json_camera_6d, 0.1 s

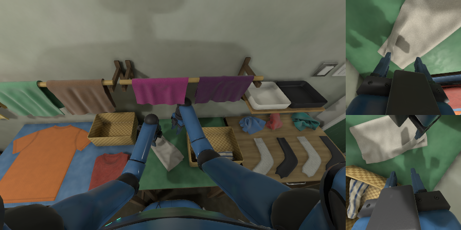R 20 98 870, -19 72 67, -59 -63 51, 40. L -110 166 884, 1 61 79, -34 75 -57, 67. Base. Head -3 52. Camera 1624, 0 -62 -78
{"right": {"position": [0.020, 0.098, 0.870], "rotation": [-0.785, 0.300, -0.541, -0.589, -0.631, 0.505], "gripper": 0.040}, "left": {"position": [-0.110, 0.166, 0.884], "rotation": [0.939, 0.265, -0.218, -0.343, 0.750, -0.566], "gripper": 0.067}, "base": [0.000, 0.000, 0.000], "head": [-0.053, 0.900]}

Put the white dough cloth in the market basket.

{"right": {"position": [0.019, 0.102, 0.868], "rotation": [-0.777, 0.320, -0.542, -0.603, -0.623, 0.498], "gripper": 0.043}, "left": {"position": [-0.109, 0.169, 0.875], "rotation": [0.970, 0.177, -0.167, -0.242, 0.782, -0.575], "gripper": 0.064}, "base": [0.000, 0.000, 0.000], "head": [-0.053, 0.900]}
